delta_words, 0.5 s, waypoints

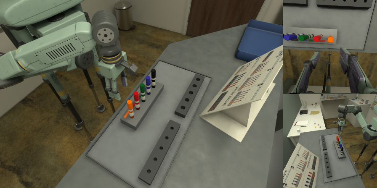R -107 490 419, 1 100 0, -48 0 -88, 56. Base. Camera 707, -4 78 62, 100 5 0

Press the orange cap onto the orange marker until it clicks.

R left 30 up 41 away 17 tipaway 0 open 24 B500500500
